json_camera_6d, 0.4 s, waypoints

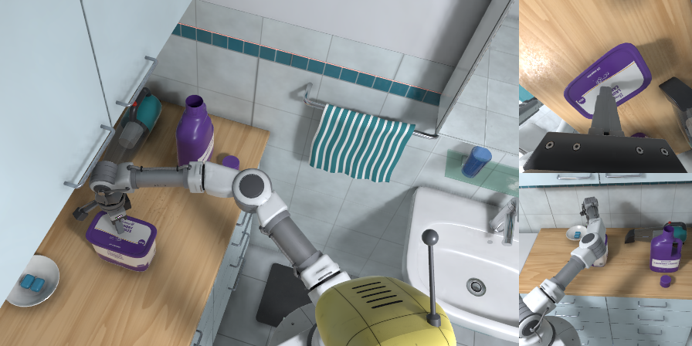R -376 150 1375, -8 57 82, -50 -73 46, 0. Camera 1388, 8 -57 -82
{"arm": {"position": [-0.376, 0.150, 1.375], "rotation": [-0.860, 0.373, -0.348, -0.503, -0.733, 0.458], "gripper": 0.000}}

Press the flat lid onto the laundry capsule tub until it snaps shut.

{"arm": {"position": [-0.376, 0.158, 1.388], "rotation": [-0.860, 0.373, -0.348, -0.503, -0.734, 0.457], "gripper": 0.000}}
